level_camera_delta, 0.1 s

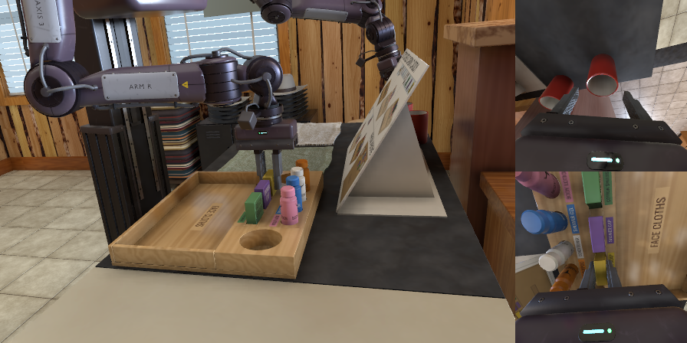R -1 284 752, 0 100 0, -96 0 27, 18. L 427 231 1266, 28 94 -20, 58 0 82, 84. Base. Camera 341, -3 33 95, 100 9 0

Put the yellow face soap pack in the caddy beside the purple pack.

R500501501500500500516 L500500500 B500500500
